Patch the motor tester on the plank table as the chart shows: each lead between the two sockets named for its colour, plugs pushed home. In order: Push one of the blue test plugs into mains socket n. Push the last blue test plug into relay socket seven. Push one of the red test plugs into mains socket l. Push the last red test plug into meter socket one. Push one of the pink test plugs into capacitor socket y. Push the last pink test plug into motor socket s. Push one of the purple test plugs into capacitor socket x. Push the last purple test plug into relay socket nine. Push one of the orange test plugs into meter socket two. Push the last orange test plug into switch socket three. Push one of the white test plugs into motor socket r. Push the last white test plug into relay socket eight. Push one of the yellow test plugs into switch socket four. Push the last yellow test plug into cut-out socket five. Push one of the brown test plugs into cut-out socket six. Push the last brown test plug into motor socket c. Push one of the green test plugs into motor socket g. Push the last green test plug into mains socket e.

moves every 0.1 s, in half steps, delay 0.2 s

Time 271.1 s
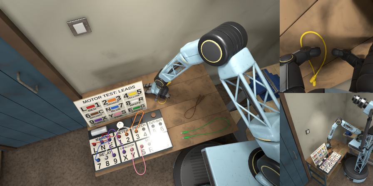C565 R519790380493600503408492538027t500474658i530623659m500524660r470619662e564616348

R505458504t500502499i500502498m500498500r500506494
R520458518m500497499r500506494
R538464533t500506497i500499501m500491496r500504497
R558474549t500501500i500502498m500499500r500506494
R569482561t500504498i500500499m500493497r500504497
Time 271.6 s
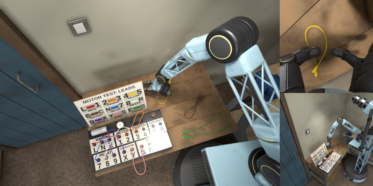C565 R522781382493600503408492538024t500475658i530622659m500522659r470618662e569610347

R567488558t500499501i500503497m500503502r500504496
R557490548i500505496m500503502
R538492533i500505496
R522496522i500505496
hold
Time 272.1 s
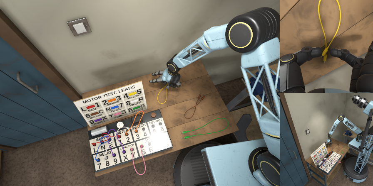C565 R538776396492600503408492538020t500477657i530622659m500520659r470624658e585607353

R504500502
hold
R500500500
hold
hold
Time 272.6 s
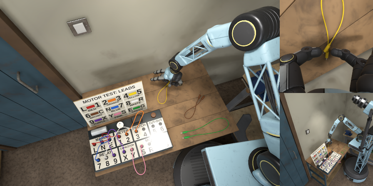C565 R540776398492600503408492538021t500477657i530625657m500521660r470624657e588607355

R492512502509508495500e459504485
R485524507517516490500e415508467
R480530505519518489500e394514456
R481530507519518489500e390520449
R484528508520516490500e390526445
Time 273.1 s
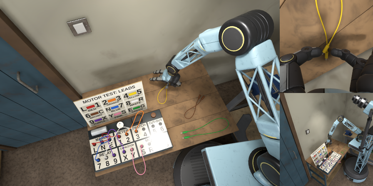C565 R538780399498599510411493544021t500477657i530625657m500521660r470624657e579608352

R483530506522516489500e389532439
R486532504518514491500
R490538503511508496500t500501500
R495532503507504496500t500504500m500496500
R498518501t500505500m500495500
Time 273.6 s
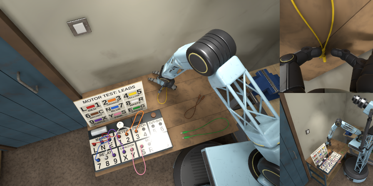C565 R534788401508596525417493556021t500477657i530625657m500521660r470624657e553616340

R497506499t500499501m500495500
Rm500495500
Rm500495500
Rm500495500
R502504499m500495500
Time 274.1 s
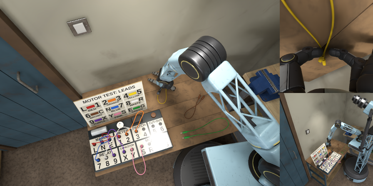C565 R534791401510596527418493556014t500479656i530625657m500516660r470624657e547620337

Rm500495500
Rm500495500
Rm500495500
Rm500495500
Rt500500502m500498500
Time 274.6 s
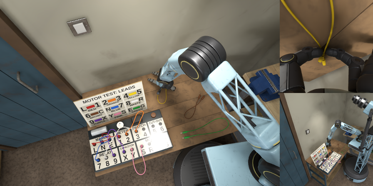C565 R534791402510596527418493556006t500479656i530625657m500508660r470624657e547620337

R502500499t500505500i500496503m500492495r500497503
R502496499t500510497i500493506m500486490r500493506
R500480500t500514494i500493506m500481486r500493506
R500460500t500511496i500492506m500485490r500492506
R500442500t500506498i500492506m500490494r500492506
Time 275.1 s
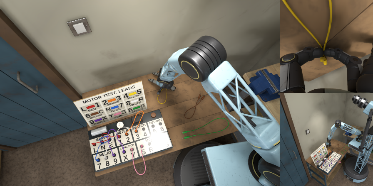C565 R534791401510596527418493556000t500482656i530621660m500503658r470620661e547620337

R502434499t500504500i500492506m500493497r500492506
R502442499t500502500i500492505m500496498r500492505
R500460500r500495503
R500480500t500503499i500499501m500495497r500499500
R500494500i500503498r500503498
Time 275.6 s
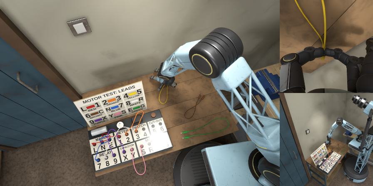C565 R534776401510596527418492556000t500483657i530609669m500503660r470609669e553609334

Ri500504497r500504497
Ri500504497r500504497
Rr500503498
R500490500
R502472499498498501500
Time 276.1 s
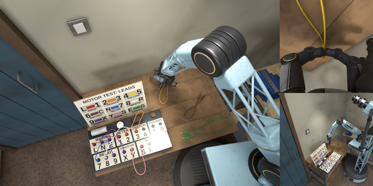C565 R534774401510596527418493557000t500483657i530612667m500503660r470612667e555607333

R503440498497498502500
R508408498494498501500i500499501r500499501
R507380496494496501500
R509362495493496500500
R509354495491496501500
